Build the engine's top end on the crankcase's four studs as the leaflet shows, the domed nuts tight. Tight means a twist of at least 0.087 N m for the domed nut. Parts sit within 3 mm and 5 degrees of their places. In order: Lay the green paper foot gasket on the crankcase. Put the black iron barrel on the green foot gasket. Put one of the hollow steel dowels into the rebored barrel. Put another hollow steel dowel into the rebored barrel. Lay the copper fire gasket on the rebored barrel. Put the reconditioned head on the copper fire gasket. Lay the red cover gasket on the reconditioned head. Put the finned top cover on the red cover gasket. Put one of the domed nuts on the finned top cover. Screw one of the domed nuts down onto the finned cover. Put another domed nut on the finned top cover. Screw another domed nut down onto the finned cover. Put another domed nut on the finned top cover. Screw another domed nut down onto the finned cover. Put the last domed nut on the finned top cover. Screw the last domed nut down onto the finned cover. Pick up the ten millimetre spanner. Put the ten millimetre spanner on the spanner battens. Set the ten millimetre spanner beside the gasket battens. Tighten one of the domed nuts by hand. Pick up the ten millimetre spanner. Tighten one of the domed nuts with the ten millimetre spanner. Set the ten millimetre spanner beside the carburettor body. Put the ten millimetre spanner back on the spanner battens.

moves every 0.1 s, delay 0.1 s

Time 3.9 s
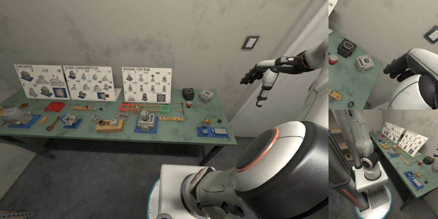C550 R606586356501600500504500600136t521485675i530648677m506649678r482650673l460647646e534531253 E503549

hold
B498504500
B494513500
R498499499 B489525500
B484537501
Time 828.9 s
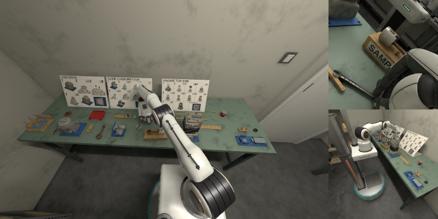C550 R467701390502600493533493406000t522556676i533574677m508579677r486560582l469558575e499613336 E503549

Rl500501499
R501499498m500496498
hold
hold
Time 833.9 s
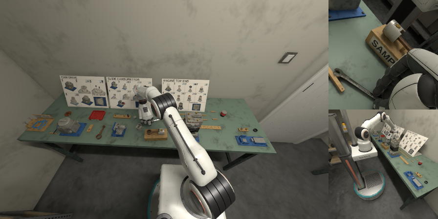C550 R467702389496599510533510406005t522552677i534577678m509580678r486557593l470555585e500590332 E503549

Ri499498499r500500496l501500496
Rr500500496l501500496
Rm499495498r500501496l500501497
Ri500499500l500501497
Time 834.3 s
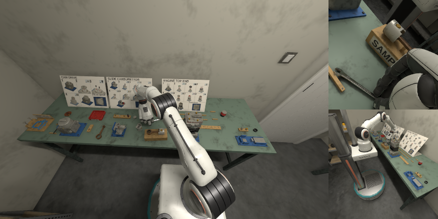C550 R467702389496599510533511406003t521554677i533577677m510580678r486557588l470556580e500590332 E503549

hold
R501501500r499502498l500501499
R501499500
R501497500
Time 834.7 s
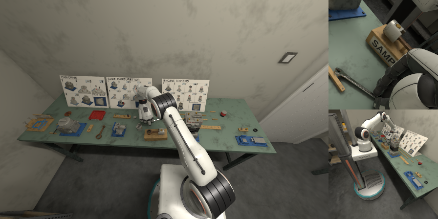C550 R467701389496599510533511406002t521555677i533577678m509579678r486558585l470557577e500590332 E503549

R501496500
R501496499t501506498i500498499m500495498r500500499l501500499
Rt501507498i500497499m500494498r500501498l501500498
Rt501508497r500501497l500501497
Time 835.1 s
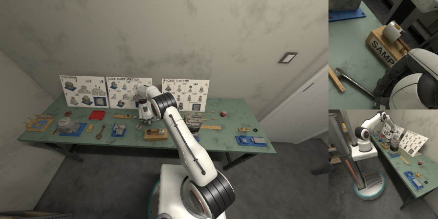C550 R467700389496599510533511406000t522557676i533576677m509579678r486559585l470558577e500589332 E503549

Rm499493497r500501497l500501497
Ri499498499r500501497
Rm499492496l500501498
hold
Rr499501498
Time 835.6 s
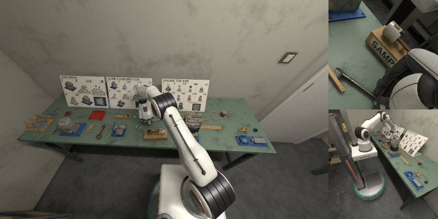C550 R467700389496599510533511406000t522558675i533575677m509579679r486560581l469559573e500589332 E503549

hold
R501499499501500501500
R502499499503500502500
R504499499504500503500
R505498499506499504500
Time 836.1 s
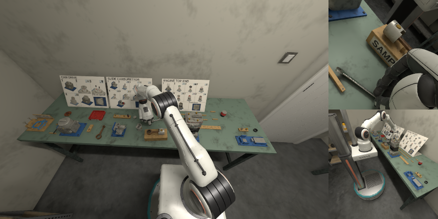C550 R467701390495599513533514406000t522558675i533575677m509578679r485561579l468560572e501587331 E503549

R505499499507499504500
R505499498508500505500
R506499498509500506500
R507499499509499506500
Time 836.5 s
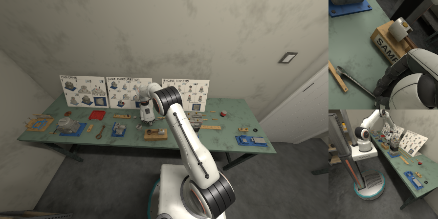C550 R468701390488597524532526409000t521558676i533575677m509578679r485561579l468560572e503578328 E503549

R506499499509499505500
R505500499508499505500
R505499498506499504500
R505499499505499503500
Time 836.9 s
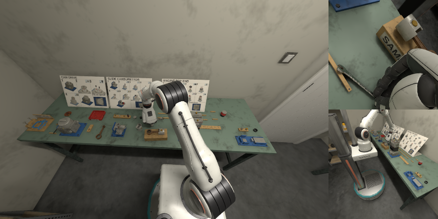C550 R470701391481592536531540414000t522559675i533575677m509576677r485561579l468560572e507568323 E503549

R503499499503499502500t501506498i500497499m500497498
hold
hold
Ri499498500
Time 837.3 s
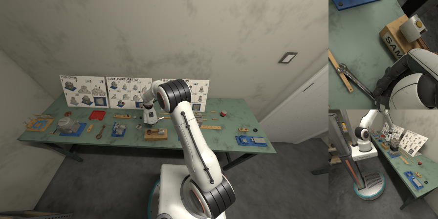C550 R471701391479590539530544415000t522559675i533574677m509576677r485561579l468560572e508565321 E503549

hold
R501493499
R502484500499500500500
R504480502494501497500
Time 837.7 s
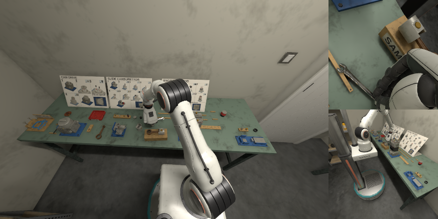C550 R471699391479590538531543415000t522559675i533574677m509576677r485561579l468560572e509564321 E503549

R508485506488503494500
R510493509483504492500
R511498509482504492500
R511499508484504492500
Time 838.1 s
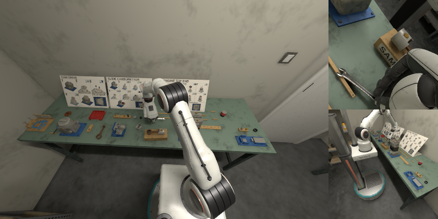C550 R475694393488597521530524408000t522559675i533574677m509576677r485561579l468560572e508571326 E503549

R510500507486503492500
R508500506488502494500
R506501504491502495500
R504501502495502497500
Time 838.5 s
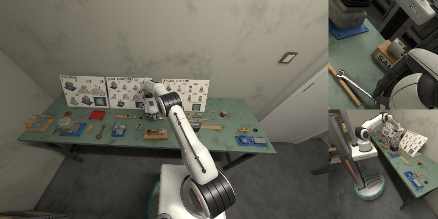C550 R479693395498600501528501404000t522559675i533574677m509576677r485561579l468560572e507591336 E503549

hold
Rt500505499i500499499m500497499
R500499498501500499500t500502500i500501500m500499500
Rt500501500r500500502l501499502
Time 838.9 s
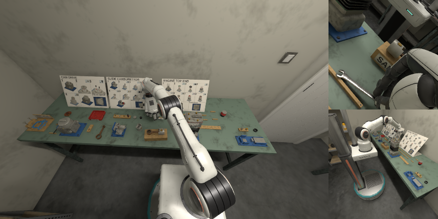C550 R479694395500600498527498404000t522559675i533574677m509576677r485561579l468560572e506598338 E503549

Rr500499503
Rt500498500i501503501m500499499
Rt499484504i502519505m499492492r500499502l501499501
Rt499463506i498538506m498480465r500499503l501499502
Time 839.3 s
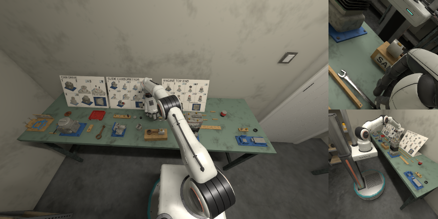C550 R479694395500600499527498404000t522558676i533577678m509575677r485560582l469559574e506598337 E503549

Rt501446503i490561499m499483442r500498506
Rt501443497i491545497m501496442l501498508
Rt501462495i493531494m502504467
Rt500478495i495514496r500500503
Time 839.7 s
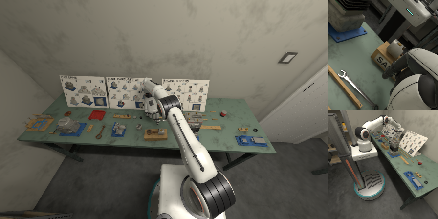C550 R479694395500600499527498404079t522498679i526638680m508558613r486558588l470556580e506598337 E503549

Ri496509497m500502496r500500503l500500503
Rm500502497r500500503
Rr500500503
Rt500510501i500495501r500500503
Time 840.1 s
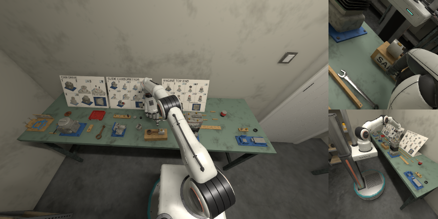C550 R479694395500600499527498404099t522485675i522648676m509562606r486558591l469556584e506598337 E503549

R500500499t500516502i500489502
Rt500516501i500488501
R499500499499500500500t500512500i500493499
R499500499t500510500i500496498
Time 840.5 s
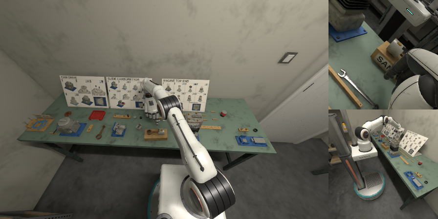C550 R479694395500600498527498404076t522501677i522634680m509562606r486557594l469556584e506598338 E503549

R499501499t500512500i500494499
Rt500513500i500489500
R500500499i500488500
R499500499500501500500t500508498i500488500
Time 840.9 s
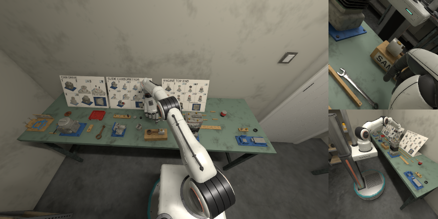C550 R478695395500600498527497404056t522515677i522624678m509562606r486557594l469556584e506600338 E503549

R499500498t500508492i500488495
R499500498t500509486i500488489
R499500499t500507486i501488481
Rt500503492i502489483
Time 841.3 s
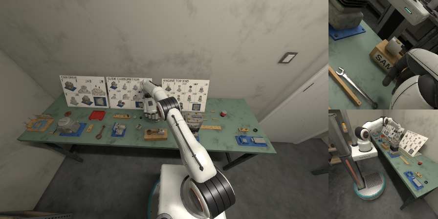C550 R477695395501600497526497403036t522527666i522607670m509562606r486557594l469556584e505601338 E503549

R500500499t501506491i502490490
R499500499t502511493i502490497
R499500499t501503494i500500499
R500500499499501500500t500503497i500500499m500500497r500500498l501500498
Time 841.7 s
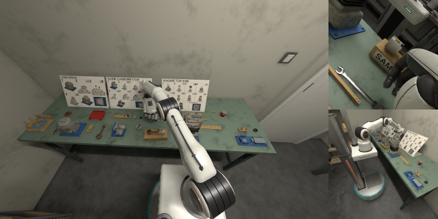C550 R477696395501600497526497403021t524536656i524594657m509562606r486557594l469556584e505602338 E503549

R500500499t500498500i500497500m500500499r500499500l501500500
R500501499t500505500i500496500m500500501
R499500499t501506500i500496500m500500502r500500501
R499500499t500502500i500499500
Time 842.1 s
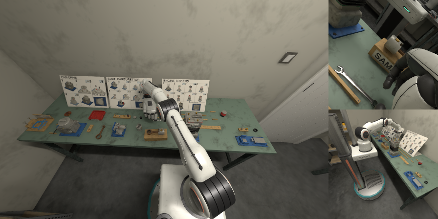C550 R476696395501600496525496403019t524537655i524593656m509562605r486557594l470556584e505604338 E503549

R499500499t500501499i500498499m500500499r500501499l500500499
Rt500499500i500499500m500501500r500501500l500499500
R500500499r500500501
R499500499t500502500i500497499m500500499r500500499l501500499
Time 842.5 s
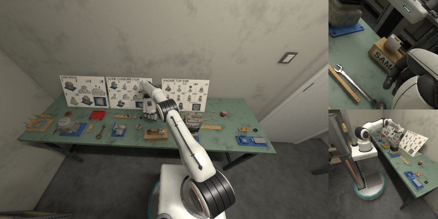C550 R475697395501600496525496403016t524539654i524592656m509562605r486558593l469555584e504605338 E503549

R499501498t500501500i500499500m500500501r500499500l501500500
Rt500503499i500497499m500500499r500500499l501501499
R500500499499501500500t501502501i500501501m500500501r500500501l500500501
R499501499
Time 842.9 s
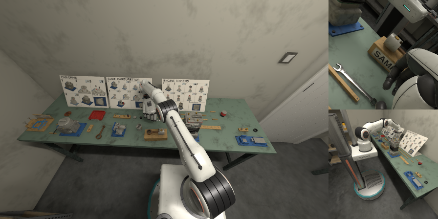C550 R475697395501600496525496403014t524541654i525590656m509562605r486557593l470556584e504606338 E503549

R500504499500500500500
R501506499
R501507499
R501508499
